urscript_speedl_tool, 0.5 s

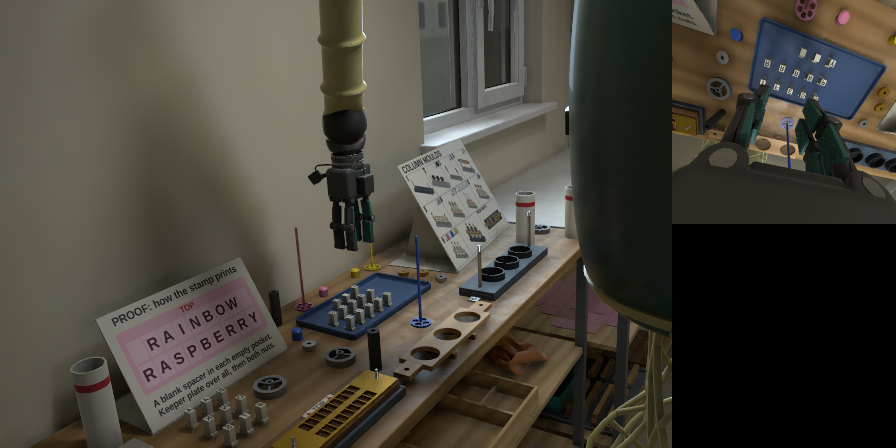R 5 371 1202, 0 100 0, 60 -1 80, 45. Camera 558, -2 27 96, 100 8 0

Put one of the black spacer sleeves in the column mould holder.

speedl(in_tool([0.182, -0.131, 0.090, 0.00, -0.01, 0.00]), a=5)
rq_move(159)
